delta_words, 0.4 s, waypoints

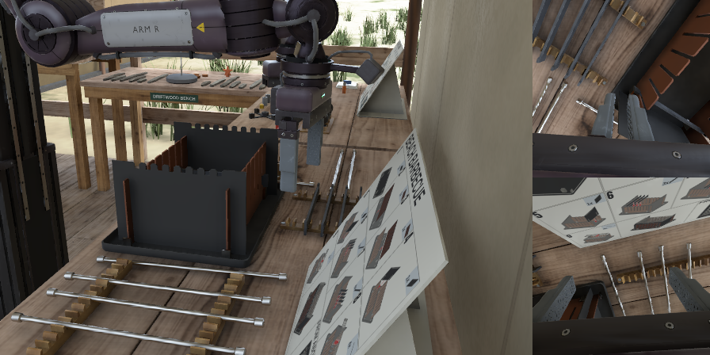R 55 236 686, 0 100 0, -35 0 -94, 110. L 54 255 1055, 0 100 0, -96 0 -28, 14. Base. Camera 457, 1 34 94, 100 -2 0

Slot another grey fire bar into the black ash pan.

R away 1 tipaway 0 L away 1 B498599416
